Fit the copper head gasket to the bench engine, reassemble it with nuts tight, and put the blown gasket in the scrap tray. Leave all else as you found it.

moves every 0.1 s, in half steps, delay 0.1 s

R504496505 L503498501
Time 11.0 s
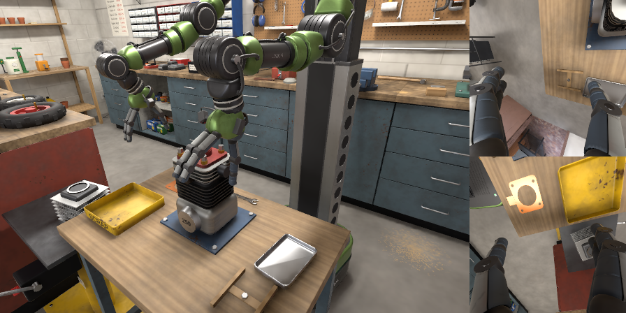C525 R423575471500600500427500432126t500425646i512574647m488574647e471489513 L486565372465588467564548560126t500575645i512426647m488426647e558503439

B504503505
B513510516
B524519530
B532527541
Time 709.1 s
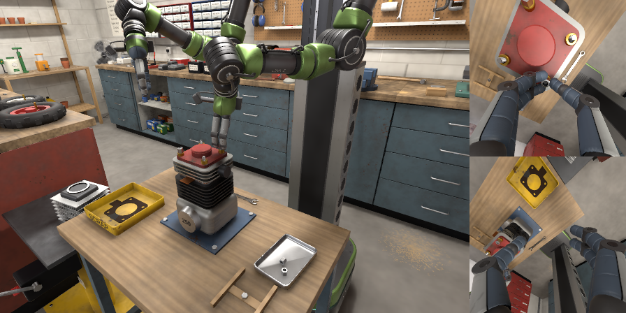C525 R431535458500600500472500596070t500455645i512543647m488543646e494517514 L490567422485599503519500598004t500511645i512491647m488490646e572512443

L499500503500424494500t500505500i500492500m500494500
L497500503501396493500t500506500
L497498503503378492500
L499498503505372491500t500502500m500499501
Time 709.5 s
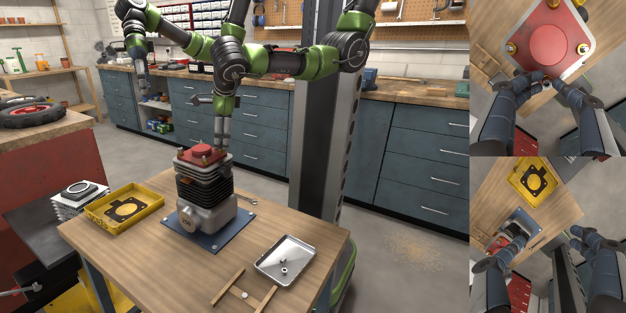C525 R431536458500600500472500596070t500455645i512543647m488543646e494517514 L489567421488599497483501599015t500516645i512485646m488484646e576514445

L498498501506370493500m500499501
L499498498508370494500
L497498497509370496500
L499496498508388499500
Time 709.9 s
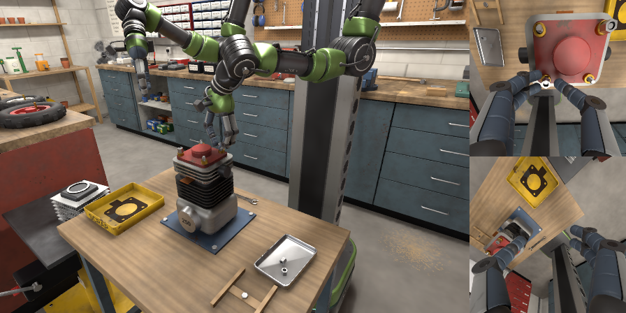C525 R431535458500600500472500596070t500455645i512543647m488543646e494517514 L488567421497600494422501563019t500518645i512483647m488483647e582517450

L500498500504426500500
hold
hold
Lt500502501
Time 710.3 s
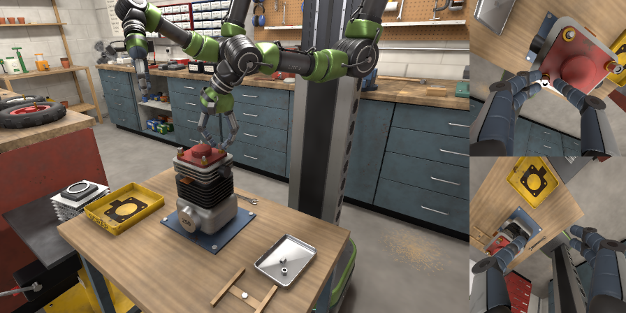C525 R431535458500600500472500596070t500455645i512543647m488543646e494517514 L488567421500600497402500518017t500517645i512483647m488483647e585519453

hold
Lt500503501
hold
hold
Lt500504502
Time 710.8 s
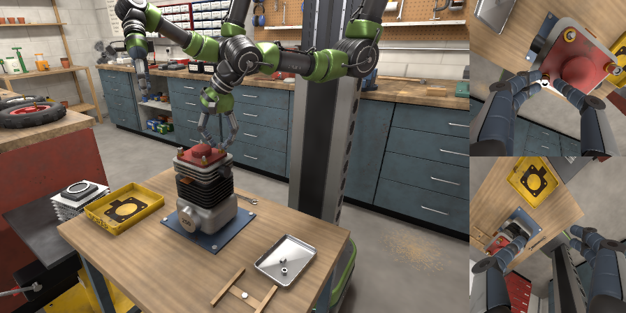C525 R431535458500600500472500596070t500455645i512543647m488543646e494517514 L488567421499600497401500517018t500517645i512483647m488483647e585519453

hold
hold
Lt500504501
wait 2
L501502497504460500500t500496500i500505500m500505500
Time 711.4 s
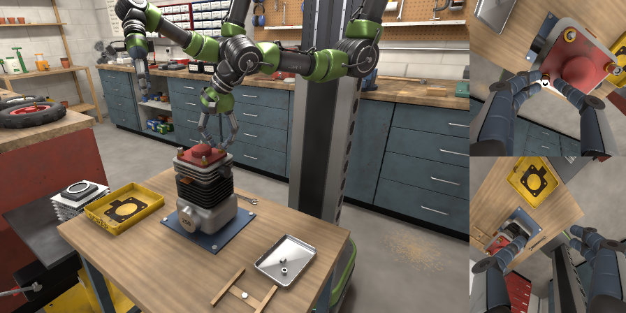C525 R431535458500600500472500596070t500455645i512543647m488543646e494517514 L488567421499600497401500517018t500518646i512483647m488483647e585519453

L503502497506428500500t500495500
L503500497506428500500t500495500i500505500m500506500
L502498499t500495500i500505500m500506500
L502498499501486502500t500495500i500505500m500501499
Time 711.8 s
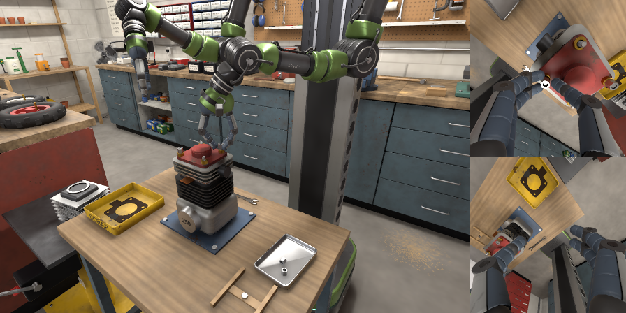C525 R431536458500600500472500596070t500455645i512543647m488543646e494517514 L488567420501600500401501489010t500513645i512487647m488486647e586519454

L503498501498508501500t500495500i500505500m500500499
L501498502496546500500t500499500i500501500m500504499
L502498504494588500500t500495498i500504498m500509498
L502500506490618502500t500491495i500507496m500511496
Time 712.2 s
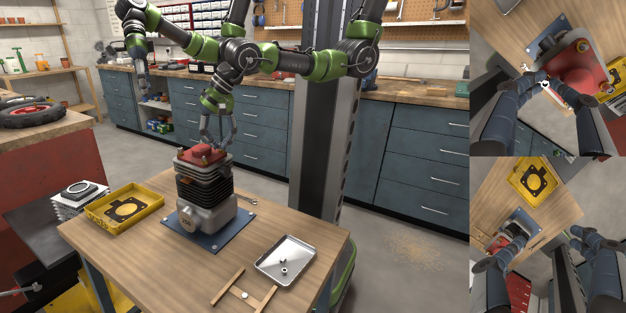C525 R431535458500600500472500596070t500455645i512543647m488543646e494517514 L488567421500600499401500489005t500510646i512490647m488486647e586519454

L504498505491632504500t500490495m500510496
L507498506490636506500t500489494i500506497m500510496
L508498503492638508500t500489494i500507497m500510496
L508496503496640510500t500488494i500508497m500510496
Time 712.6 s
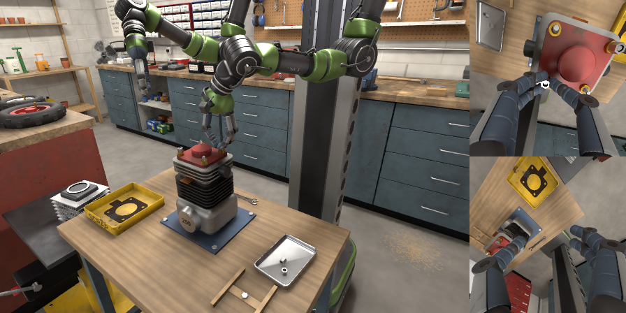C525 R431536458500600500472500596070t500455645i512543647m488543646e494517514 L488567421498600494416501554001t500509645i512492646m488489646e583518451

L509496501498640510500
L510496498498638512500
L509496496500630511500
L507496497501594508500
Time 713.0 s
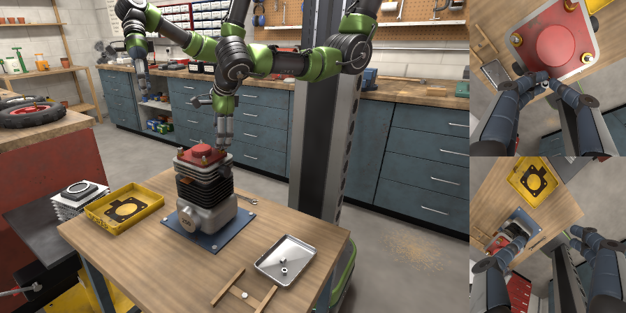C525 R431535458500600500472500596070t500455645i512543647m488543646e494517514 L489567422488599497479501598001t500509645i512493646m488490646e577515446

L505496496502554504500
hold
hold
hold
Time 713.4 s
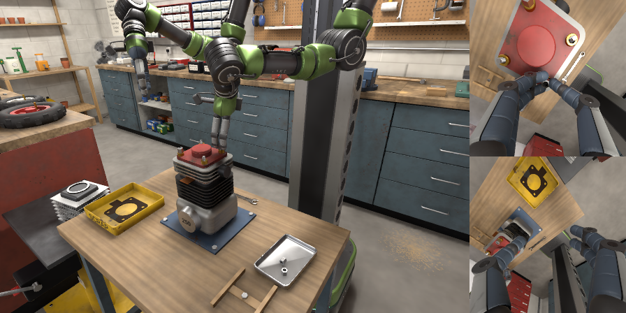C525 R431536458500600500472500596070t500455645i512543647m488543646e494517514 L489567422484599504520500598001t500509645i512493646m488491646e572512443

L504496498
L504496498499498498500t500494497i500504498m500505498
L503496497499494498500t500501500i500501500m500501500
L504496498499488498500t500501500i500499500m500498500
